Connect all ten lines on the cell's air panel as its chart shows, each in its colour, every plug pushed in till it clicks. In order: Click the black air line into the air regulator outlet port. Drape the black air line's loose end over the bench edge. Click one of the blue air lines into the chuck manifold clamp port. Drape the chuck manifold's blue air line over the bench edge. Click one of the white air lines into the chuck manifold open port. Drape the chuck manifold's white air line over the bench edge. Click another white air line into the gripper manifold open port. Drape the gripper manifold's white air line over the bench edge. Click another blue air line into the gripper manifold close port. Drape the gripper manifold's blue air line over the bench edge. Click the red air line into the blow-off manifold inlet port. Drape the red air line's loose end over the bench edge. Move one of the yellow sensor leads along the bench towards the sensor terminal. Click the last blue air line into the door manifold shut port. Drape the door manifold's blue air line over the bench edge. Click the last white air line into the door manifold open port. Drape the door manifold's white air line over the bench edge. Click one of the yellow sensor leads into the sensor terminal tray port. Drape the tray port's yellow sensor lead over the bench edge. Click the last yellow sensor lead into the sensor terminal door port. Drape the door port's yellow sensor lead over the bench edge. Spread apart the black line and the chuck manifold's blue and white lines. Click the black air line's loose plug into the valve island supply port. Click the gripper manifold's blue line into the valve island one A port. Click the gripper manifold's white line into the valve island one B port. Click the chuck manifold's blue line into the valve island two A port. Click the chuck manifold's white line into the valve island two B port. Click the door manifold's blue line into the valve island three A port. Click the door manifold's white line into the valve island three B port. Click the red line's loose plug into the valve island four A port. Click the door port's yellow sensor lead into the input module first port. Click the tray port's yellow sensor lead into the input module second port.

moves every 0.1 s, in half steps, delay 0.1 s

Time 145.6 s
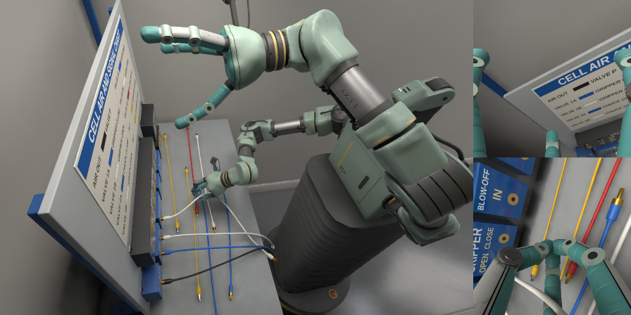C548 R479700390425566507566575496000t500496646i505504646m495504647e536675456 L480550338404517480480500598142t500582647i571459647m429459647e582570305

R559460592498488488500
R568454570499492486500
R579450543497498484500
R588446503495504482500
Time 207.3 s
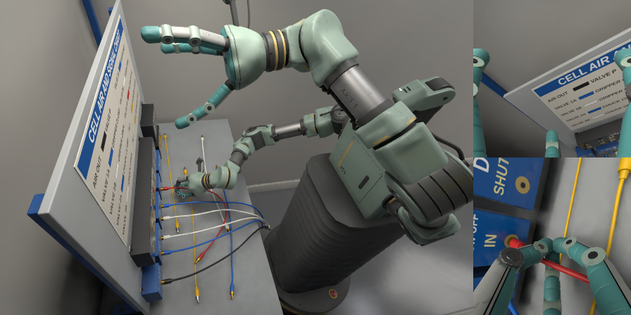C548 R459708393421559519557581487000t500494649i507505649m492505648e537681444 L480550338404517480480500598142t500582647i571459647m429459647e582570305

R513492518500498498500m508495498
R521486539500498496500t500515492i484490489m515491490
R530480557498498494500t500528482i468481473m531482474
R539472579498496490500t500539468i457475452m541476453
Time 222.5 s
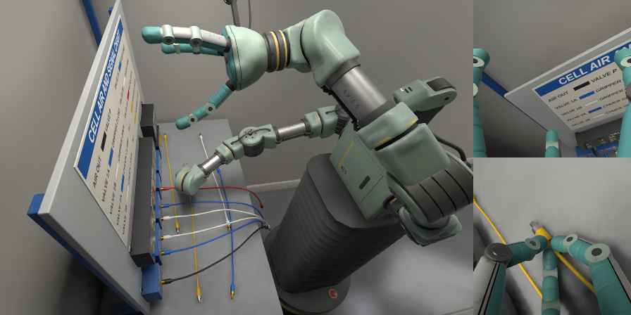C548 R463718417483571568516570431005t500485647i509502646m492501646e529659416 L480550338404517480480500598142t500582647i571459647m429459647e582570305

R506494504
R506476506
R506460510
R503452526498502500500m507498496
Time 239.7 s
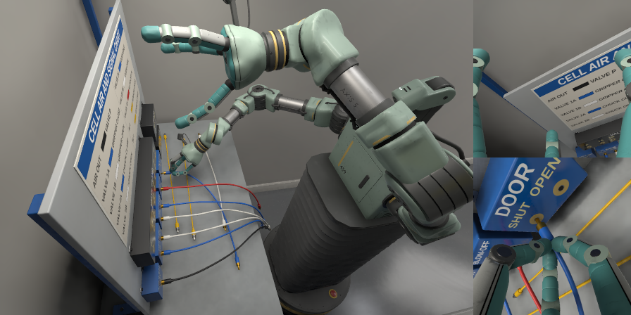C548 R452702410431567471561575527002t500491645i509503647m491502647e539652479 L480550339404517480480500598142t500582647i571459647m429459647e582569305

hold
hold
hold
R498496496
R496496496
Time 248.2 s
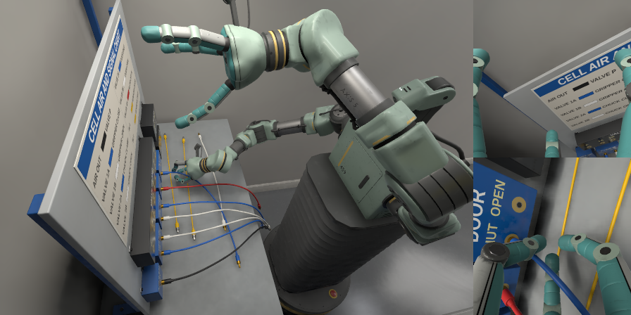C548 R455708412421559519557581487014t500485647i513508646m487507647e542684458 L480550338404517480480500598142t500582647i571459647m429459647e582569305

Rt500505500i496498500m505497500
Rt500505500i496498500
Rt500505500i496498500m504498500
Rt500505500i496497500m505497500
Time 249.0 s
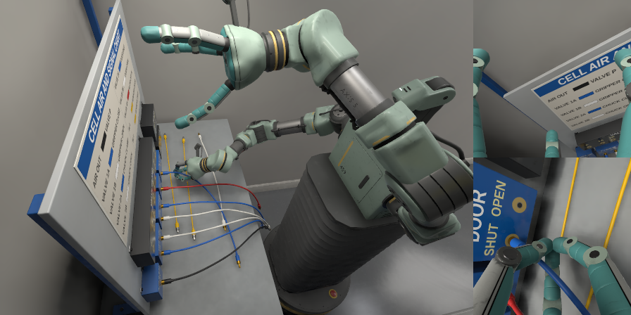C548 R456707413421559518557581487000t500493647i507504647m494504647e542684459 L479550338404518480480500598142t500582647i571459647m429459647e582569305

R549442516496492498500
R567422520496490496500t500512494i487492491m514491491
R579408525496488496500t500525484i471483475m530482474
R587398527496486496500t500535471i460477455m541476453
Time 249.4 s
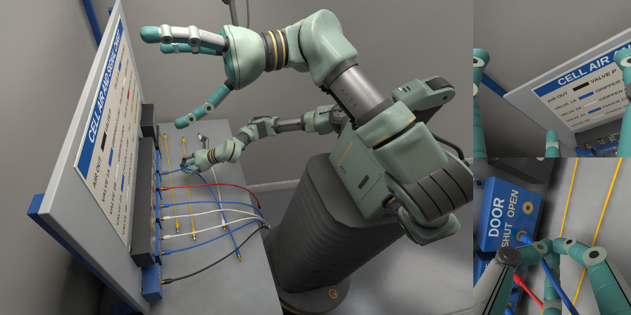C548 R466696416421561512560580489000t500495647i506504646m495504647e544682467 L479550338404518480480500598142t500582647i571459647m429459647e582569305

R589396529496486496500t500536469i460476452m541475450
R589396529496486496500m541475450
R589398527496488494500t500534470
R589400527496488492500
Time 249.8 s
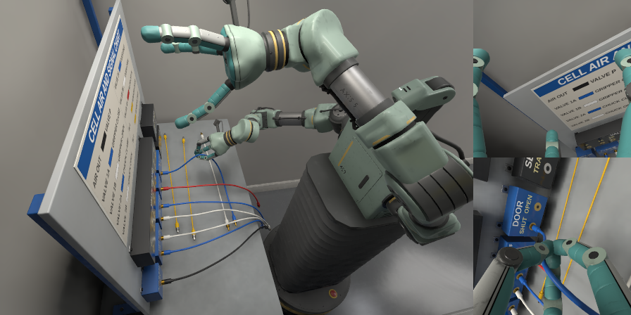C548 R481679421422563504562578492000t500496646i505504646m495504647e546675477 L480550339404517480480500598142t500582647i571459647m429459647e582569305

R587406525496490490500i460476453
R587426523496494486500
R585450521495500480500
R583480517495508472500
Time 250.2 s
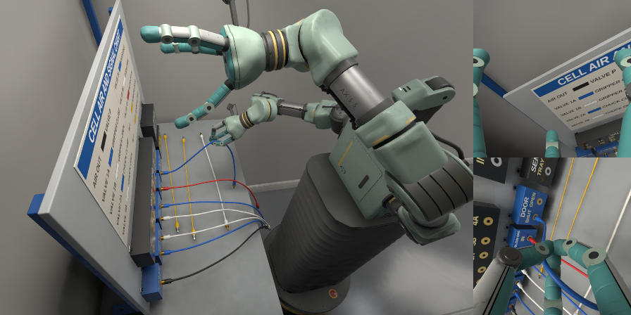C548 R495666425427568500568573492000t500496645i505504646m495505647e546659486 L479550339404517480480500598142t500582647i571459647m429459647e582569305

R579502517493514466500
R578520515495518460500
R576530515495520458500
R574540511495520458500
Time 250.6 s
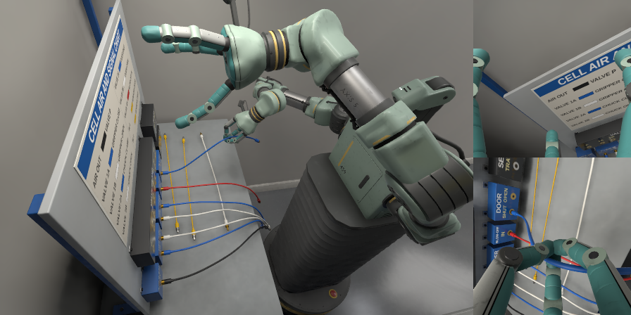C548 R509669428443582503580557483000t500496645i505504646m495505647e547645491 L480550338404517480480500598142t500582647i571459647m429459647e582570305

R572550509495516460500
R566564508497512460500
R562578506497506460500
R558590506499502462500e512556504
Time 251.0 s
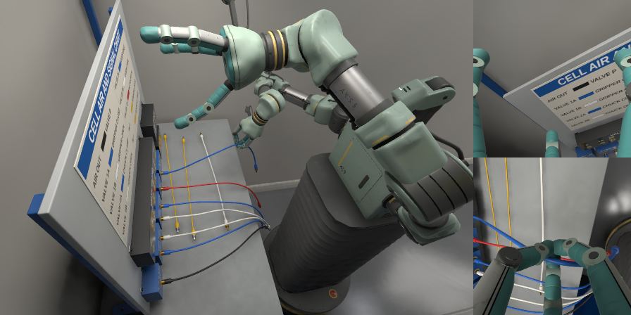C548 R520680430464593506590536475000t500496646i505504646m495504647e549644494 L479550338404518480480500598142t500582647i571459647m429459647e582570305

R556600502499498464500
R552604502499494464500
R548604502499494464500
R544596502499496468500
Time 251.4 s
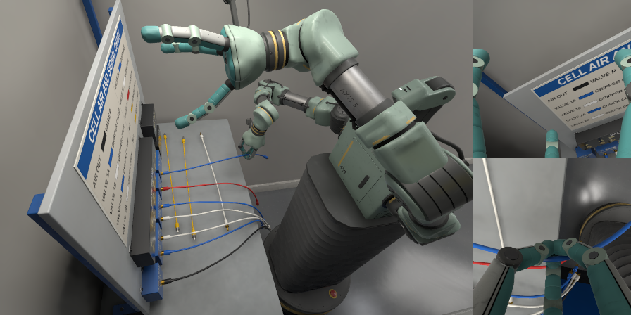C548 R529698431485599505596515477000t500496646i505504646m495504647e552656495 L480550339404517480480500598142t500582647i571459647m429459647e582570305

R540582501499496472500
R532560501499496480500
R522540501500498486500
R512520498
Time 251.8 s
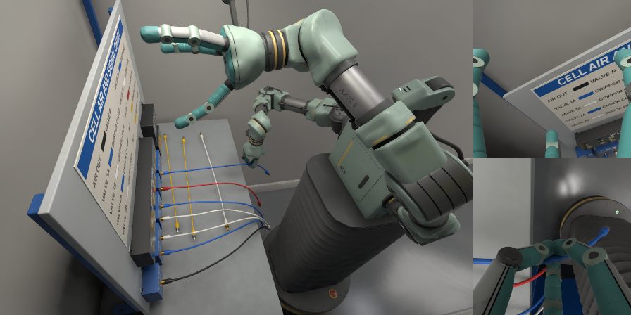C548 R535711431500600504598501479000t500496646i505504646m495504647e555663495 L479550339404518480480500598142t500582647i571459647m429459647e582570305

R506506498500500498500
hold
hold
hold
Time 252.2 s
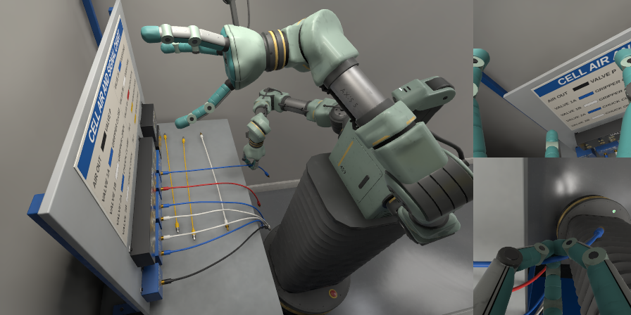C548 R536712431501600504598500479000t500496645i505504646m495504647e555664495 L480550338404517480480500598142t500582647i571459647m429459647e582570305

hold
R502498498
R502502498498500500500t500528477i465479462m536478460
R504506496496500500500t500505492i487491486m514490485
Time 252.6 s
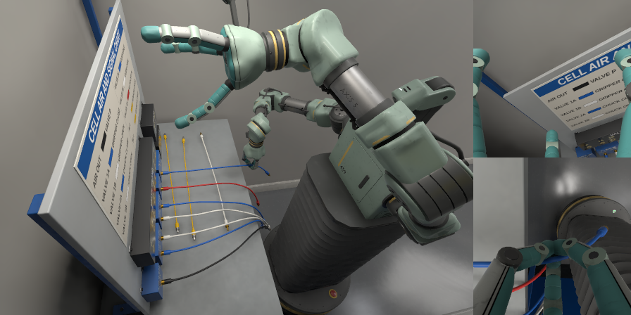C548 R536712431501600504598500479000t500496646i505504646m495504647e555664495 L480550339404517480480500598142t500582647i571459647m429459647e582570305

R504512496492500498500t500478500i515507499m485507498
R504518494490500498500t500476501i524514501m476514500
R502524494488500498500t500476503m472517502e524536505
R502528494488500498500m477514501
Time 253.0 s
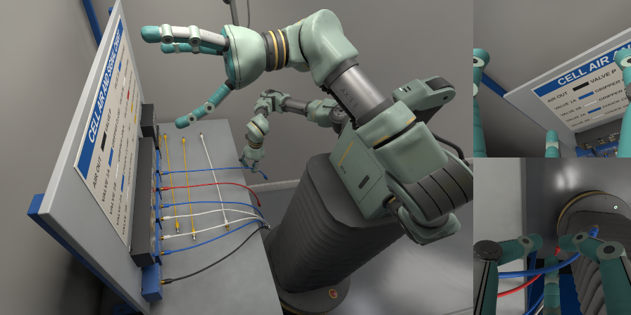C548 R536716430502600498598497479040t500472646i524514646m475514646e558668496 L480550339404517480480500598142t500582647i571459647m429459647e582570305

R504528494486500498500m485509500
R504528492486500498500t500498500
R504528492486500500500m497503500
R502528494486500498500m504499500
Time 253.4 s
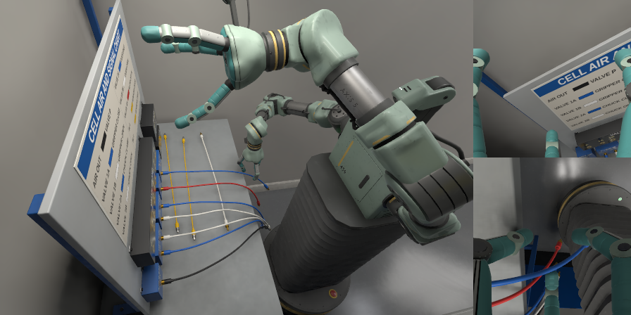C548 R537721429504599490598494479058t500468646i529517646m461522646e563673498 L480550339404517480480500598142t500582647i571459647m429459647e582570305

R502528494486500498500m508496501
R500528494486500498500t500495501m508495500
R500518494488500498500t500492502m506496500
R500506492490500496500t500490503m503498500
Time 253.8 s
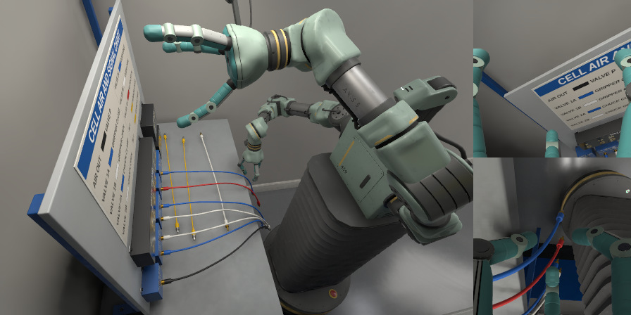C548 R538724428504598482598493479049t500473644i529517646m469518646e568676500 L480550339404517480480500598142t500582647i571459647m429459647e582570305

R494468494492500496500t500488503
R494432494t500487503
R494396496498498496500t500488503
R500380498t500491502
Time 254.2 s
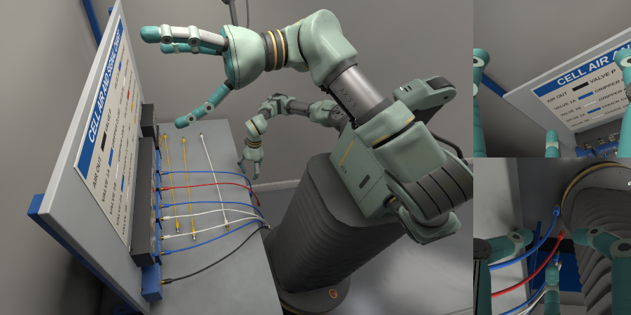C548 R536715428505598479597491479055t500462647i529517646m470517646e565671501 L479551339404518480480500598142t500582647i571459647m429459647e581570305

R506374498t500500501
R506380498t500505499e468436501
R504404498t500506498
R502432498
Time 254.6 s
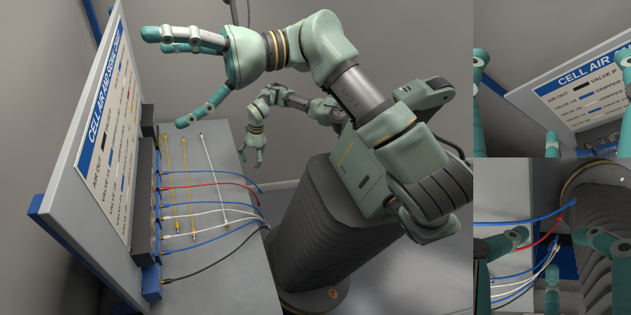C548 R537695427505598479597490480054t500464647i529517646m470517646e560659501 L480550338404517480480500598142t500582647i571459647m429459647e582570305

R502462498
R502482498t500501500
hold
hold
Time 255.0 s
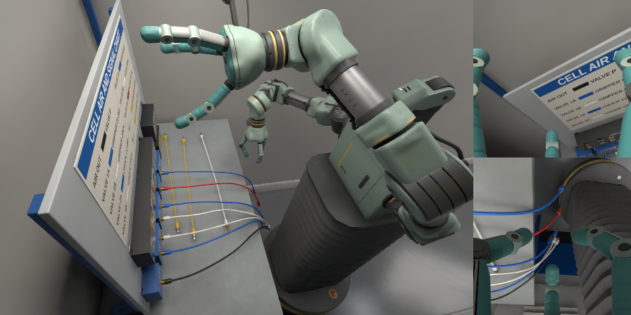C548 R537691427506598479597490480052t500466646i529517646m470517646e559656501 L479550339404518480480500598142t500582647i571459647m429459647e582570305

hold
hold
hold
hold
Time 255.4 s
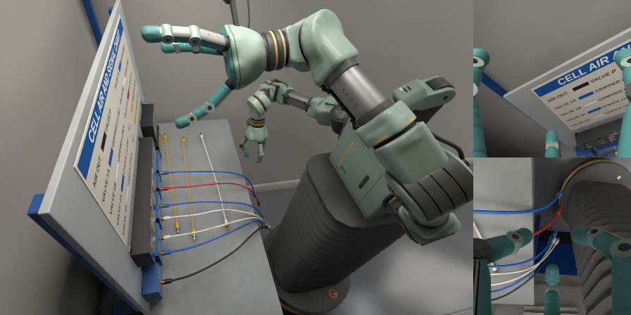C548 R537691427506598479597490480052t500466646i529517646m470517646e559656501 L480550339404517480480500598142t500582647i571459647m429459647e582570305

hold
hold
hold
hold
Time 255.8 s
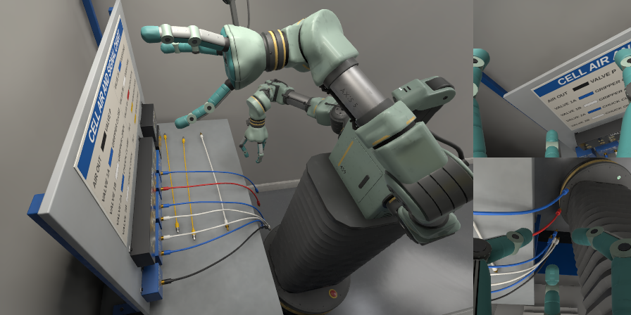C548 R537691427506598479597489480052t500466646i529517646m470517646e559656501 L480550339404517480480500598142t500582647i571459647m429459647e582570305

hold
hold
hold
hold
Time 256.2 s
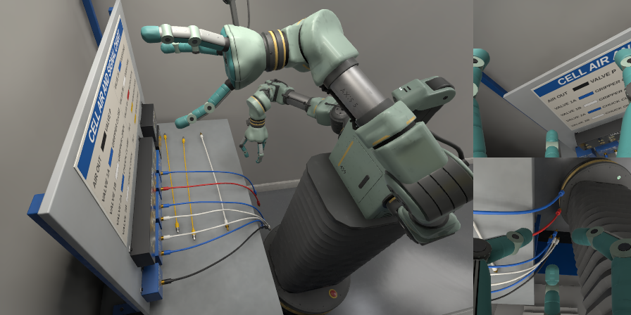C548 R537691427506598479597489480052t500466646i529517646m470517646e559656501 L480550339404517480480500598142t500582647i571459647m429459647e582570305

hold
hold
hold
hold
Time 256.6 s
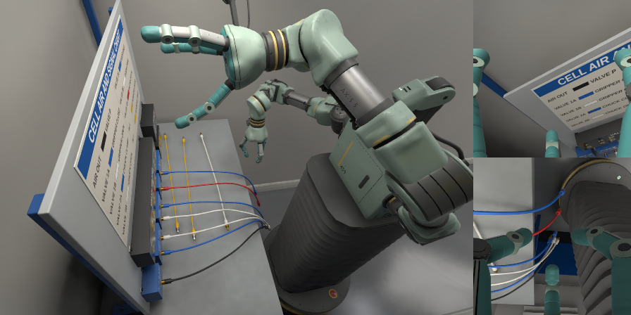C548 R537691427506598479597489480052t500466646i529517646m470517646e559656501 L480550339404517480480500598142t500582647i571459647m429459647e582570305

hold
hold
hold
hold
